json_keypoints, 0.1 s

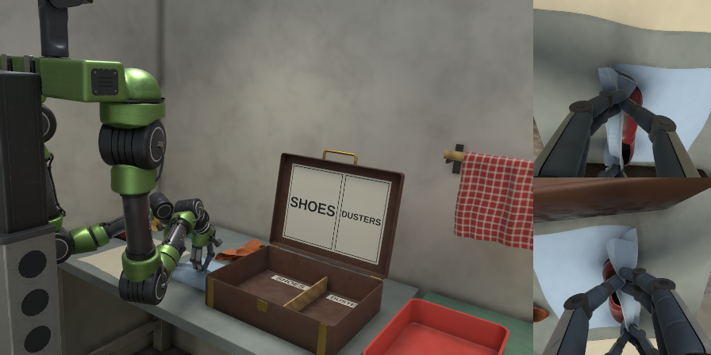R 494 -64 852, 0 0 -100, -100 0 0, 0, tips 0 -7 145, 12 4 146, -12 4 146. L 493 72 837, 0 0 -100, 100 -1 0, 0, tips 0 4 146, 12 -3 145, -12 -8 147. Base. Camera -602 -1075 1532, 80 56 -23, 58 -81 5
{"right": {"points": [494.4, -64.7, 971.7, 504.0, -64.5, 851.7, 484.0, -64.5, 851.8], "thumb": [0.0, -6.7, 144.8], "index": [11.5, 4.1, 146.1], "middle": [-11.5, 4.3, 146.0]}, "left": {"points": [493.8, 72.4, 957.1, 503.5, 72.4, 837.1, 483.5, 72.6, 837.2], "thumb": [0.0, 3.8, 145.6], "index": [11.5, -2.5, 145.3], "middle": [-11.5, -8.4, 147.0]}, "base": [0.0, 0.0, 0.000]}

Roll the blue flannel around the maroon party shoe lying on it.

{"right": {"points": [497.2, -64.8, 970.2, 507.2, -64.6, 850.2, 487.2, -64.5, 850.2], "thumb": [0.0, 20.3, 127.5], "index": [11.5, -16.5, 134.5], "middle": [-11.5, -16.9, 134.3]}, "left": {"points": [495.7, 73.4, 955.3, 505.8, 73.6, 835.3, 485.7, 73.7, 835.3], "thumb": [0.0, -9.7, 138.8], "index": [11.5, 4.6, 141.9], "middle": [-11.5, 4.0, 141.9]}}
